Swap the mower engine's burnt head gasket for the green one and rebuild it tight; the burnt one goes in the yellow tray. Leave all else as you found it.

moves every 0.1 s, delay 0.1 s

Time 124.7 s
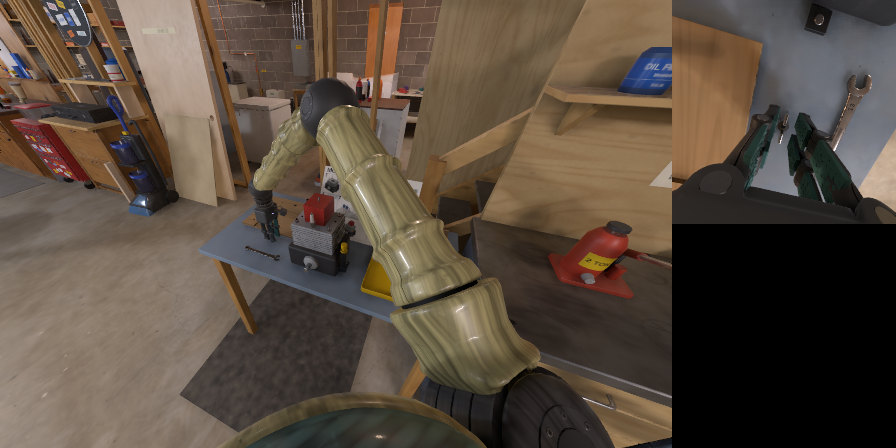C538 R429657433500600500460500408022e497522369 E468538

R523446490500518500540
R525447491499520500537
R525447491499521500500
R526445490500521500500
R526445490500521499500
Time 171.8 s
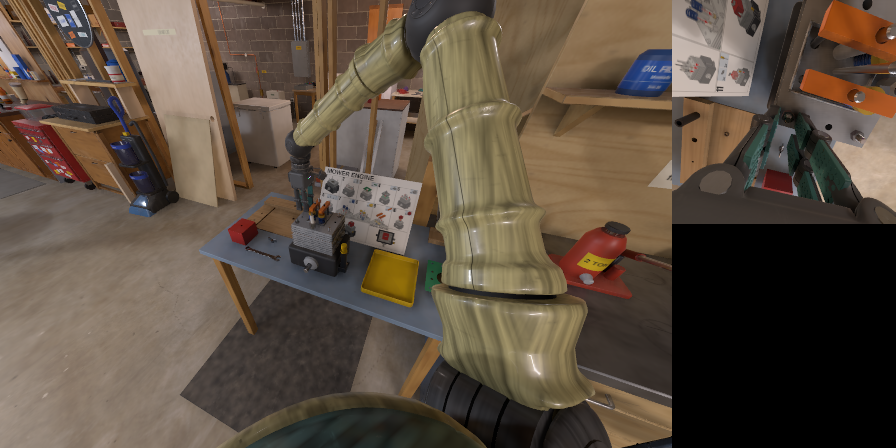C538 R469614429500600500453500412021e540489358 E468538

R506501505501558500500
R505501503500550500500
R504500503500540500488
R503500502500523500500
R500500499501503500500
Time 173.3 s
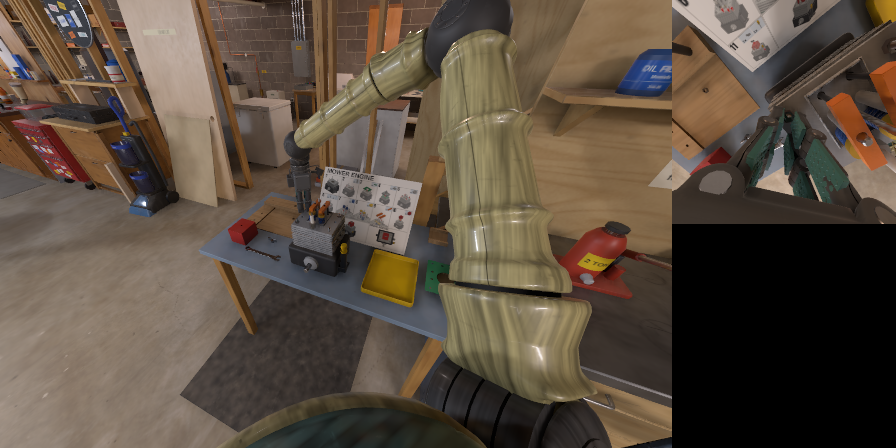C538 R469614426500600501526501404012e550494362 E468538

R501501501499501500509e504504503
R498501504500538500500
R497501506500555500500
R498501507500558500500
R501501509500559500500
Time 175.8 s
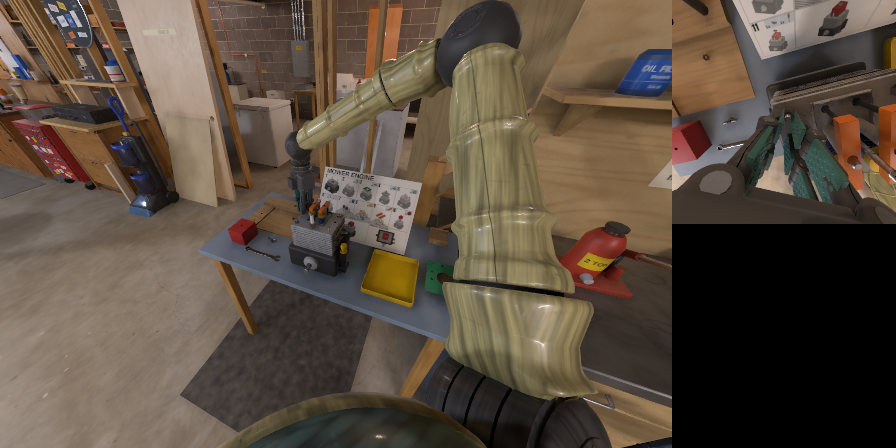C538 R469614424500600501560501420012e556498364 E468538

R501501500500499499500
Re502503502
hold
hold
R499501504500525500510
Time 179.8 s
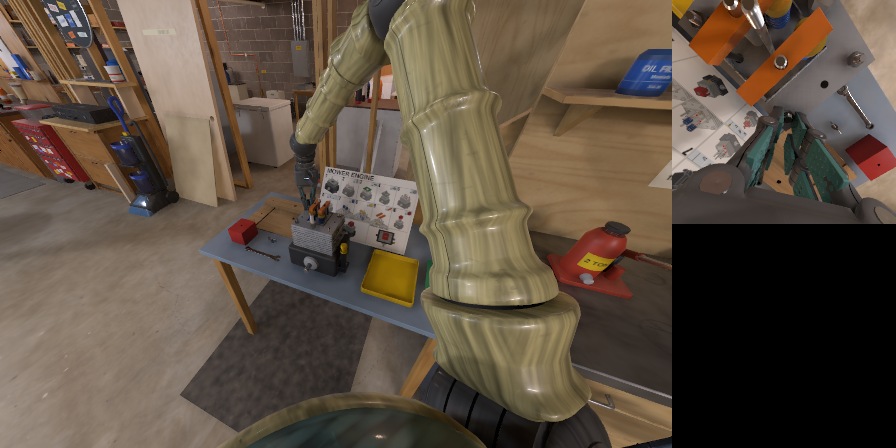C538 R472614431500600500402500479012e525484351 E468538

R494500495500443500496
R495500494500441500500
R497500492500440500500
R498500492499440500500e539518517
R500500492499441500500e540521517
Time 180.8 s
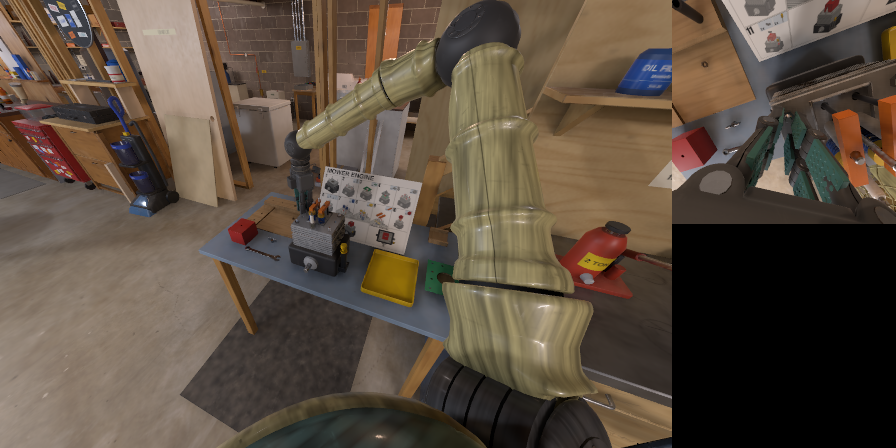C538 R469614424500600501554501416013e556498364 E468538

R497500507500555500500e470484490
R497500507500559500500e469485489
R501500508500559500500e468484487
R504500507500558500500e467484485
R504500506500559500500e467485484
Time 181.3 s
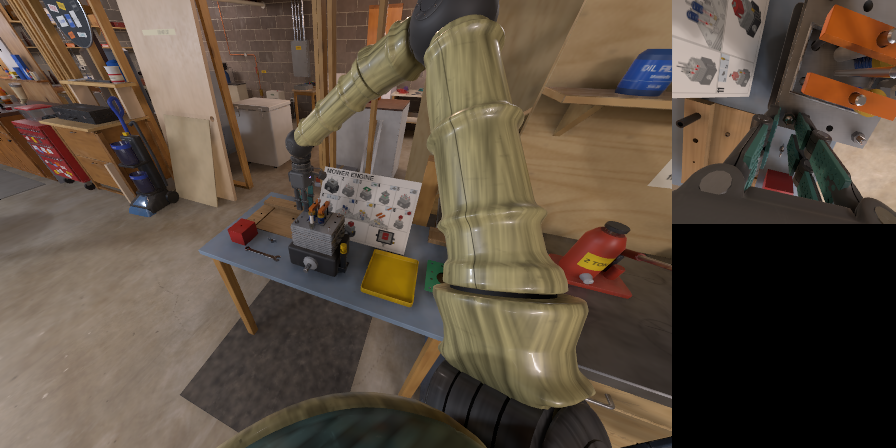C538 R469614429500600500453500412021e541490358 E468538

R505500505500557500500e467487485
R505500503500550500500e471490486
R505499502500540500488e476493488
R503499501500523499500e486496493
hold
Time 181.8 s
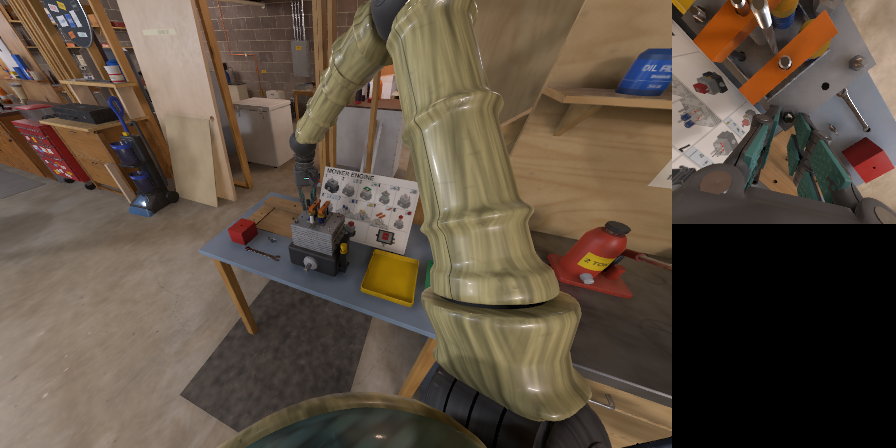C538 R472614431500600500402500479021e525484351 E468538

hold
R500500499
R500500499500499500496
hold
hold
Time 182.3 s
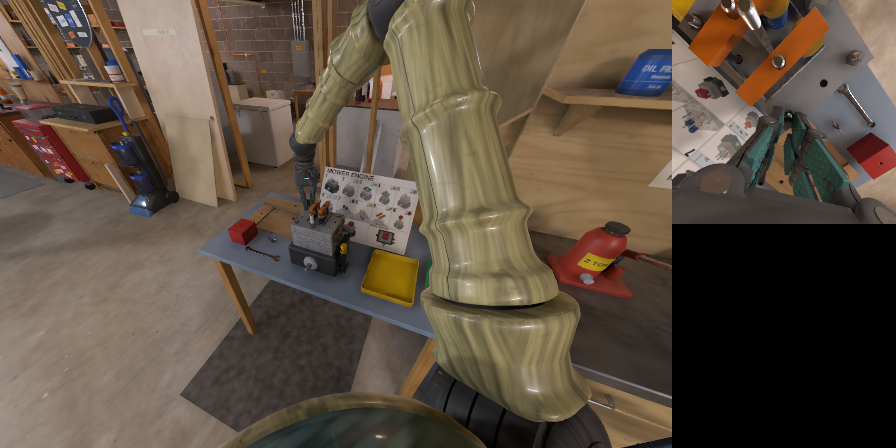C538 R472614431500600500401500486012e524484350 E468538

hold
R497500498500475500500
R494500496500451500500
R494500494500443500500
R495501493499441500500
R497501492499440500500
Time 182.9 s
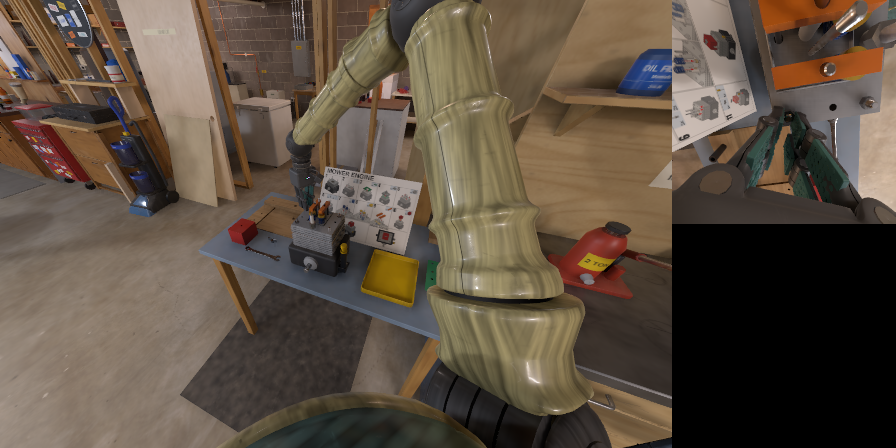C538 R469614429501600501433502426012e533486354 E468538

R499501491499441501500e540519518
R501501491499441501500e540521517
R503501492498442500500e536521515
R504501494499449500500e530520513
R504501496499463500510e522515509
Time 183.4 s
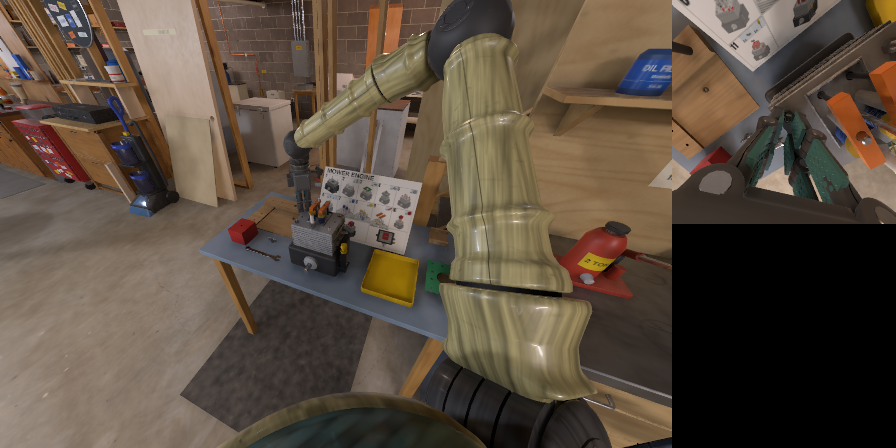C538 R469614425500600501535501406012e551495362 E468538

R502501501499501500509e502502502
R498501505500538500500e481489494
R496500507500555500500
R498500507500558500500
R501500508500559500500
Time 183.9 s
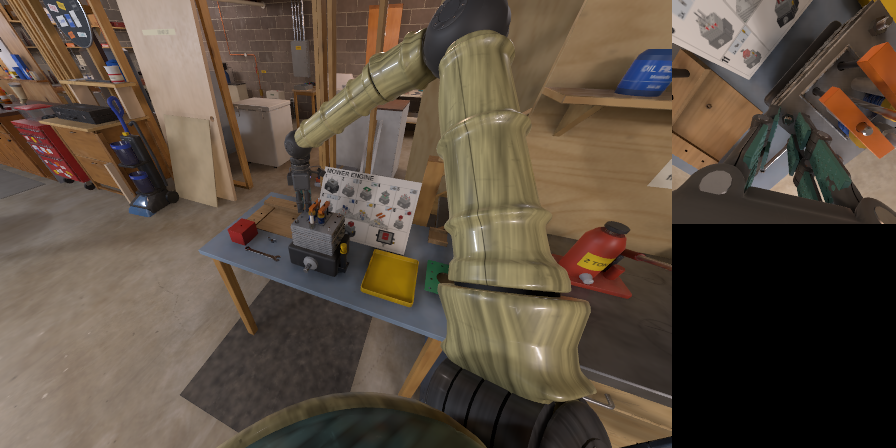C538 R469614427500600500496500400021e549494362 E468538

R504500507501559500500
R505499506501559500500e469485485
R505499505500557500500
R505499504500550500500
R505499502500540500488
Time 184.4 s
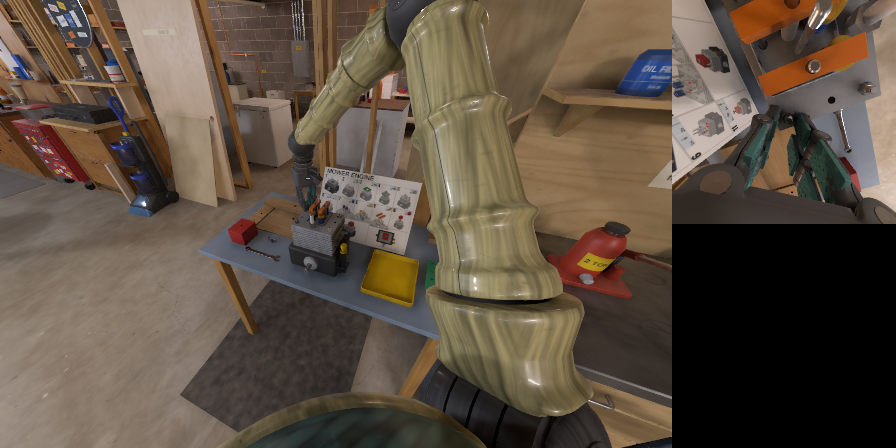C538 R471614430500600500409500459021e531486354 E468538

R502499500501522500500
R500500499501502500500
R497500498500476500500
R494500497499453499500
R494500495500443499496
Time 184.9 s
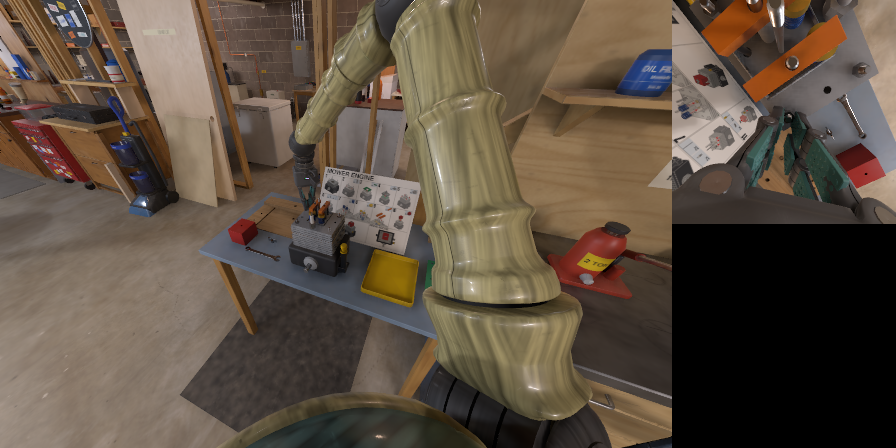C538 R472614431500600501404500471012e527484351 E468538

R495500494500441500500e539515518
R497500493499441501500
R498500492499441501500
R500501492499441500500
R502501492499442500500
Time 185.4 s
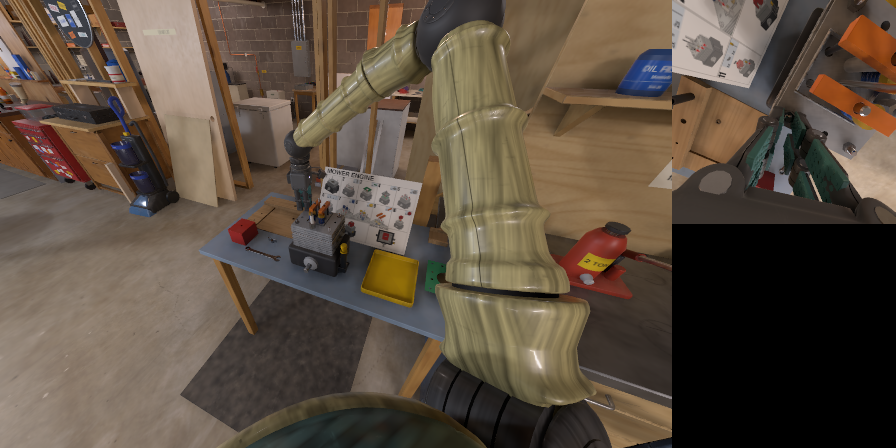C538 R468614427500600501494501400012e545491360 E468538

R503501494499449500500e531520512
R503501496499463500510e523516509
R501501501499501500509e502502501
R499501506500539500500e481488493
R497500506500556500500e471483489
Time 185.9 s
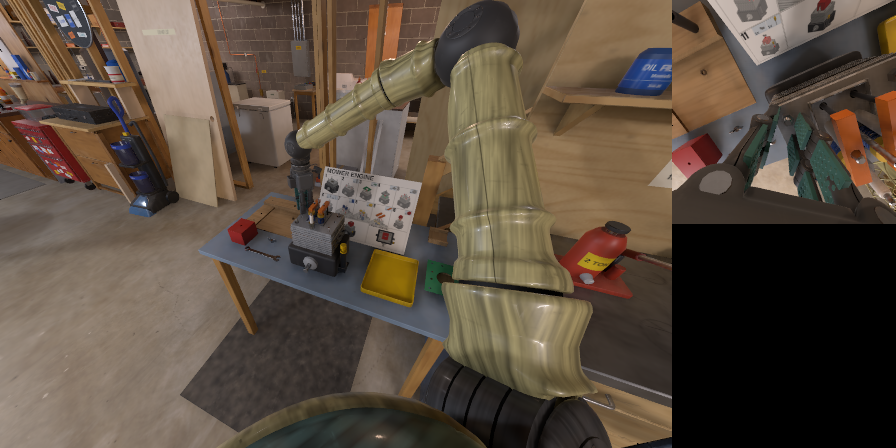C538 R469614425500600500539500408021e555498364 E468538

R498500506500559500500e469483487
R501500508500559500500
R503499508500559500500
R504499506500558500500
R505499505501557500500
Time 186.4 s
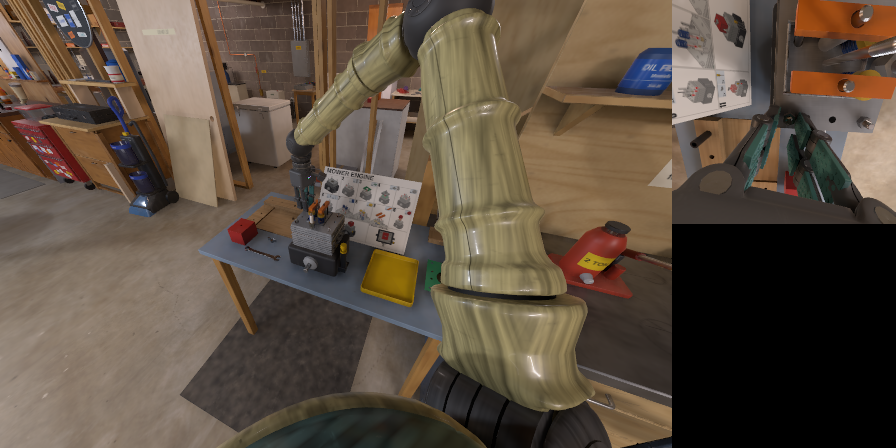C538 R470614429500600500434500425021e538488357 E468538

R506499503501550500500e472489486
R505499502500540500488e479492490
R503500501500522500500e487496495
R500500500500503500500
R497500498500476499500
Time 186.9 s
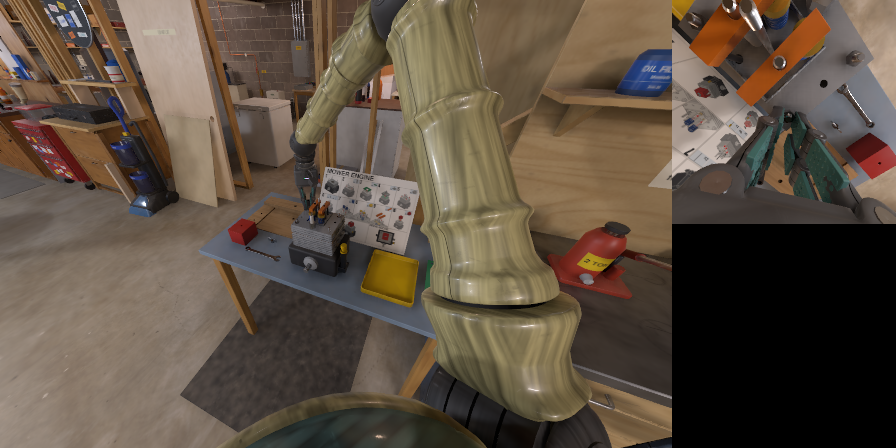C538 R472614431500600501401500485013e525484351 E468538

R495500496500453499500
R494500495500443500496
R495501493499441500500e538516518
R497501492499440500500
R499501492499440500500
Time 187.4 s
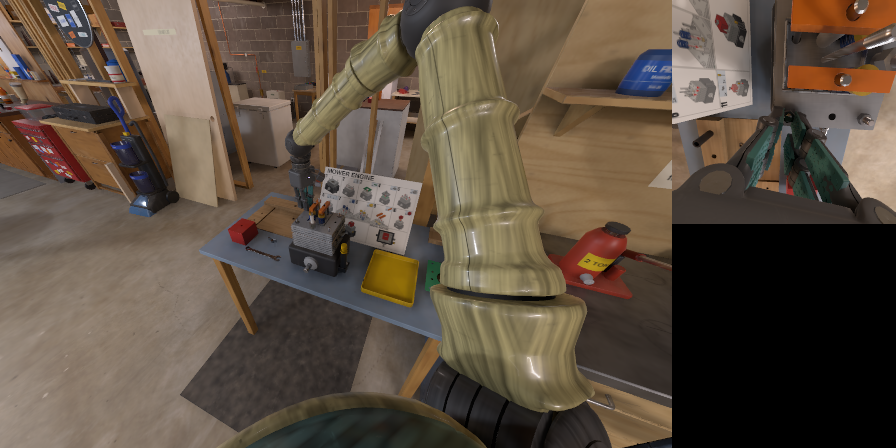C538 R469614429501600501451502413012e537488357 E468538

R501501492499440500500
R502501492499442500500e536521515
R504501494499449500500
R504501496499459500500
R503501498499476500500
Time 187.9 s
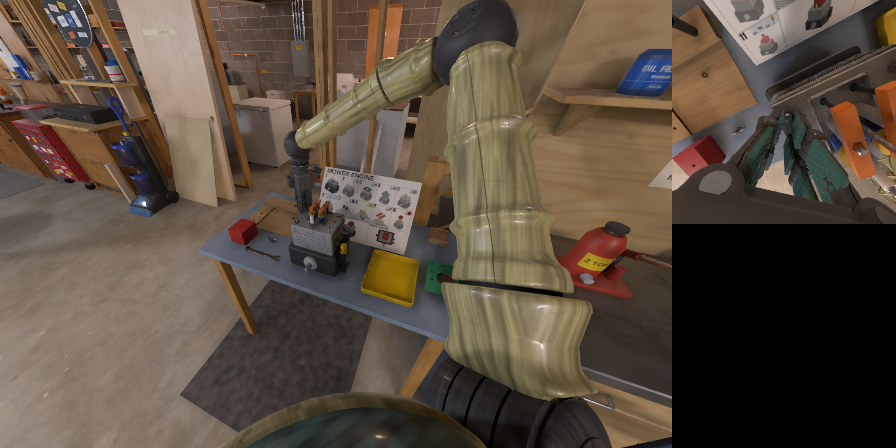C538 R469614424500600501550501413012e555497364 E468538

R502501500500491500500
hold
hold
R500501505500525500510
R499501508500550500509e476486492
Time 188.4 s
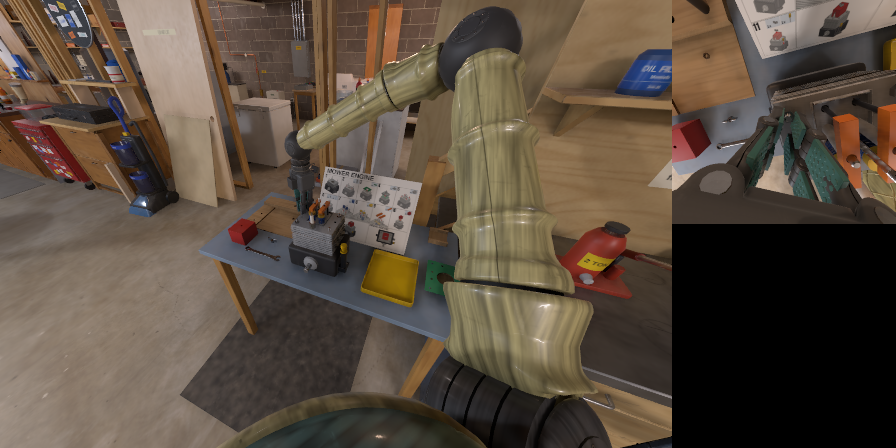C538 R469614424500600501561501421012e558499365 E468538

R500501509500558499500
R500500507500559500500
R501500507501559500500
R503499507500558500500
R504499507500558500500e469486486
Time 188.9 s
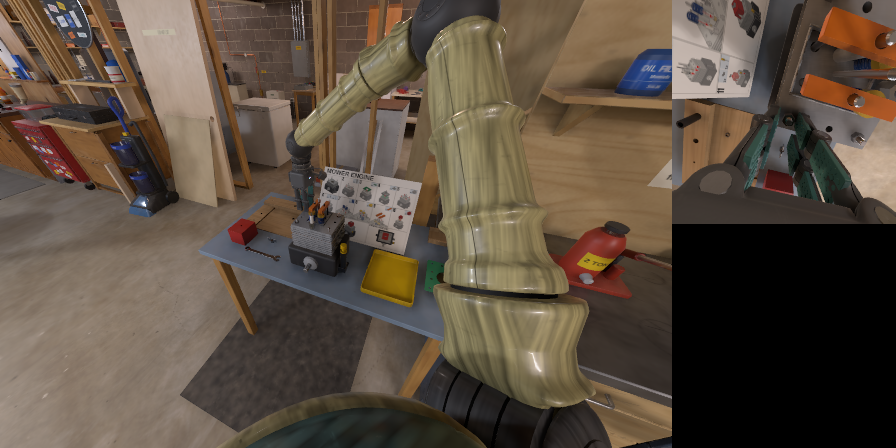C538 R469614429500600501453500412021e542490359 E468538

R505499506500557500500e469488485
R506499503500551500500e471489486
R505499501500540500488e476492488
R502499501501522500500e486495493
R500500500500503499500
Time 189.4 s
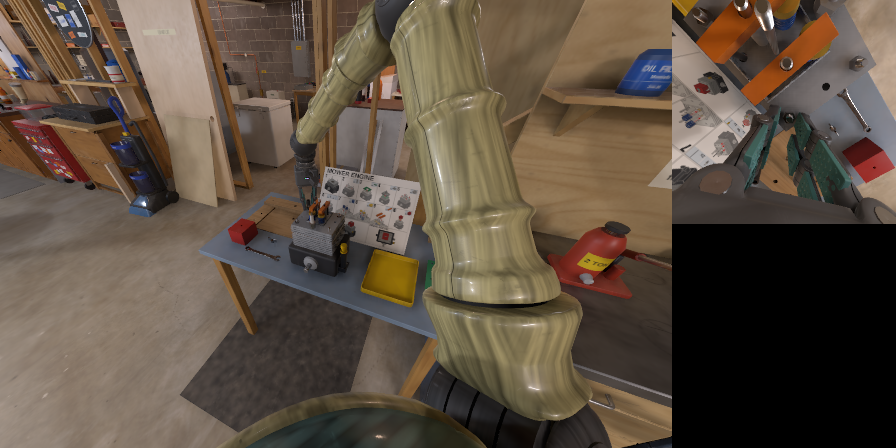C538 R472614431500600501401500483017e527484351 E468538

R498500498500476499500
R495500497500453500500
R495500495500443500496
R496500494500440500500e537515517
R497500493499440500500e539518518
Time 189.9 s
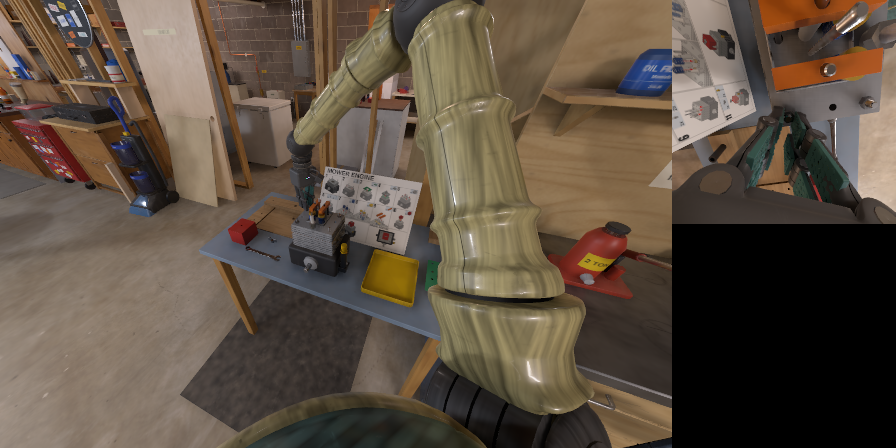C538 R470614429500600501433501426012e534486355 E468538

R499500492499440500500e537519517
R501500492499440500500e536519515
R503500492499442500500e534520514
R504501494500449500500e530519512
R504500496500462500510
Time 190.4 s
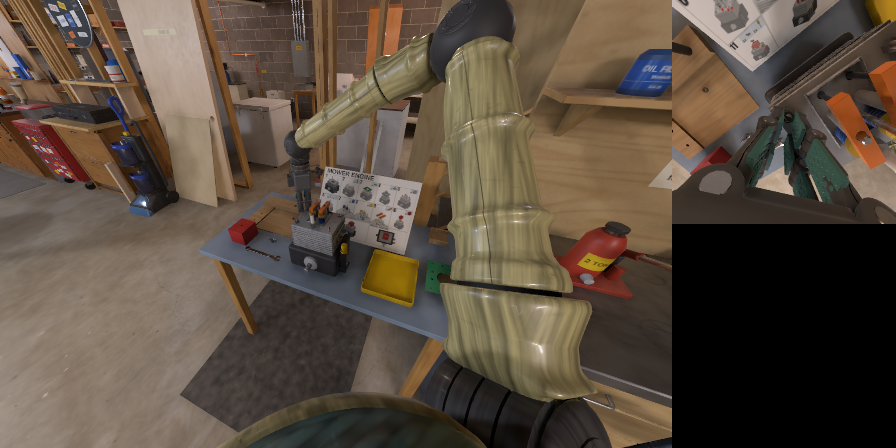C538 R469614425500600501535501406012e553496363 E468538

R502500501499499500509
R499499506499537500500
R497498507500554500500
R498498506501555500500e472483488
R500499505501542500500
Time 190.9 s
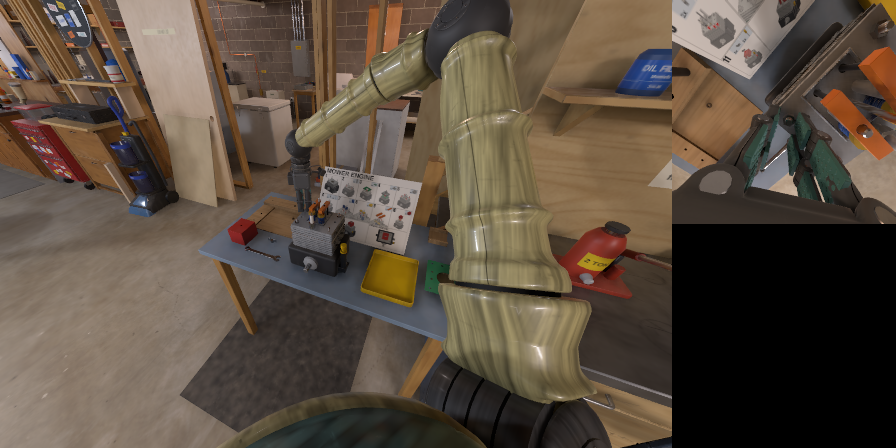C538 R469614427500600500498500400021e550494362 E468538

R501500504500528500488
R501500502500514500500
R500499501500499500500
R500498498500474500500
R499498494501452500496
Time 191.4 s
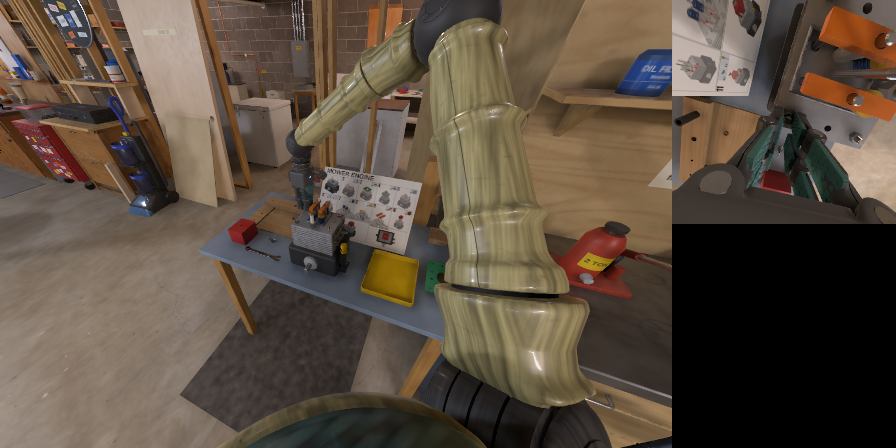C538 R469614428500600500469500405012e544491359 E468538

R501497493501443500500e532517512
R502497493500441500500e534521513
R503497494499445500500e530520512
R504498495500453500500e524517509
R502499497500472500500e515510505
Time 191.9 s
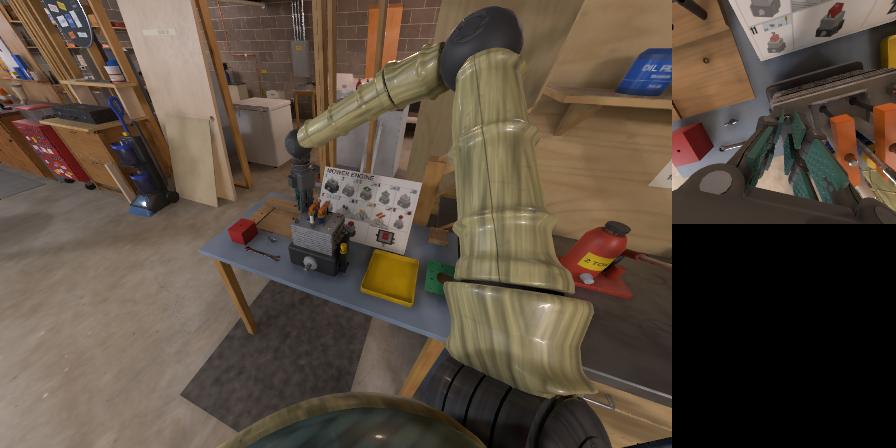C538 R470613424500600501565500424012e558499365 E468538

hold
hold
hold
R500489499
R500477499
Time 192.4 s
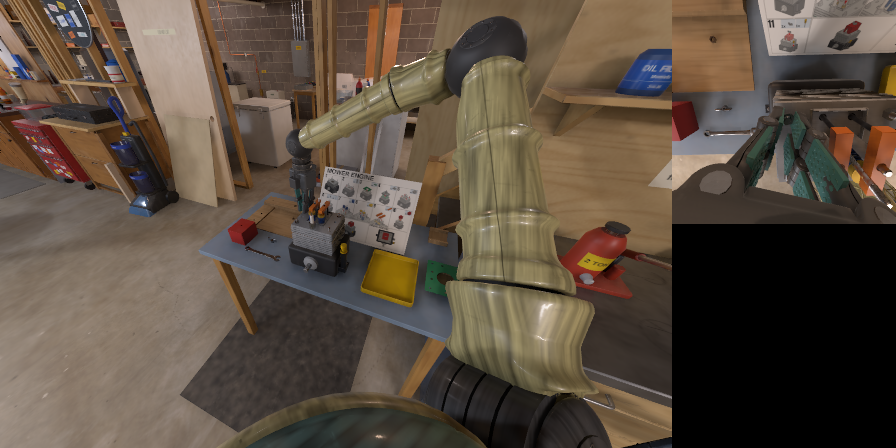C538 R470613424500600500576500435012e562502366 E468538

R500472499
R498475501500501500500
R490487510500507500500
R481500519500514499500
R474518527500519499500e462512514
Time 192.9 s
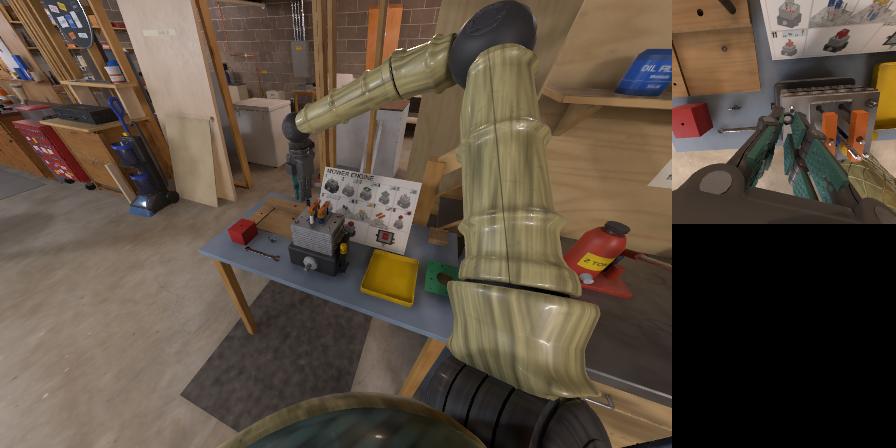C538 R467602427500600501571501430012e561498364 E468538

R470531531500522500500
R469537533501524501500
R469538533501524501500
R469539531501524500500
R469539531502524500500
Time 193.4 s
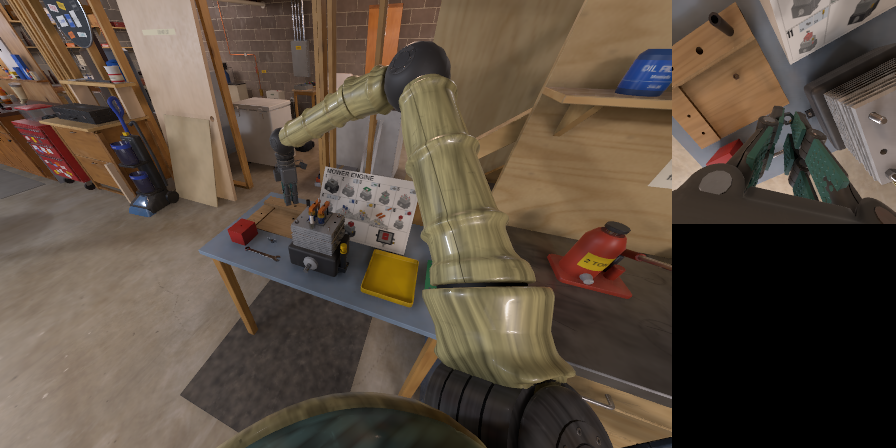C538 R451619444500600499536499407012e537509372 E468538

R469539532502524500500
R470539532501523501500e457545512
R470540532501523501500e458551511
R470539532502524500500e456554507
R471537530502523500500
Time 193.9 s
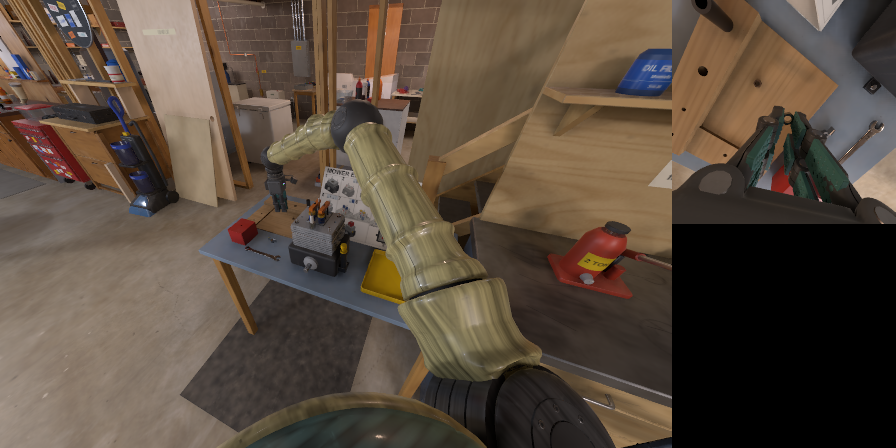C538 R434641461500600499491499400012e511532379 E468538

R473535528502521500500
R480534521502515500500
R488534512501508500500
R495523505501504501500
R499509502
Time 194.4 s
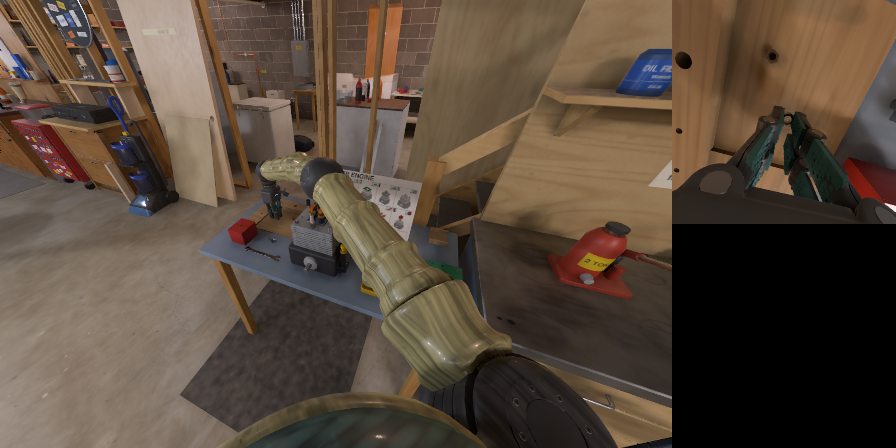C538 R424660472501600499464500407012e491564379 E468538

hold
hold
hold
R500502500
R500503499
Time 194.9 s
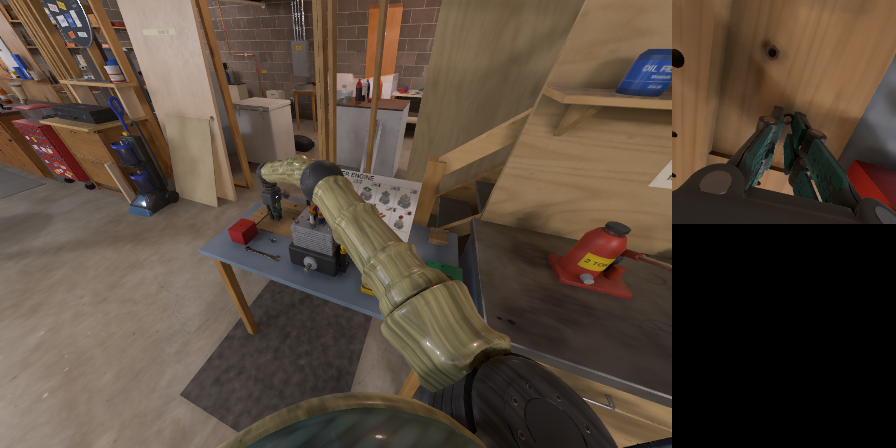C538 R424661473500600500463500407012e491566379 E468538

R500504499
R500504500
R500504500
R500505499
R500499499
